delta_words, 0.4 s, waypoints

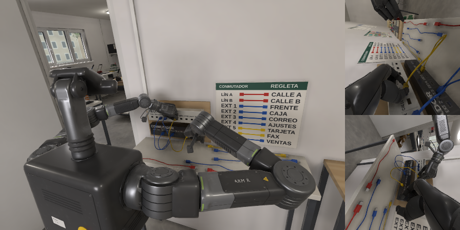R 84 430 741, 44 77 47, -73 0 68, 9, tips 15 30 124, 16 64 125, 6 43 74, -10 40 66, -22 39 60. L -28 406 991, 35 71 62, -88 2 47, 1, tips 19 -37 124, 17 -60 126, 7 -45 63, -10 -43 56, -22 -41 51. Base. Camera 1456, -4 36 93, 99 10 0

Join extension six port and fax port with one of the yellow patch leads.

R right 2 down 2 away 2 tipaway 0 close 1t500500500i500499500m500500500r500500500l500500500 L down 2 near 4 tipaway 0 open 4t500503499i500497499m500501501r500500500l500500500 B500500500
